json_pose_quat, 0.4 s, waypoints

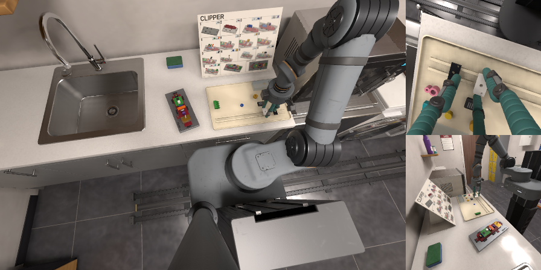R 361 -240 37, 0 -12 -99, -87 49 -6, 48. Base. Camera -5 160 766, 36 -5 -93, -15 -99 0
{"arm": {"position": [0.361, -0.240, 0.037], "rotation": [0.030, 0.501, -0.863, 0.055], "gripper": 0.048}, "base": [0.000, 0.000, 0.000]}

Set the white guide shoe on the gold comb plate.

{"arm": {"position": [0.362, -0.188, 0.100], "rotation": [0.036, 0.416, -0.907, 0.051], "gripper": 0.038}}
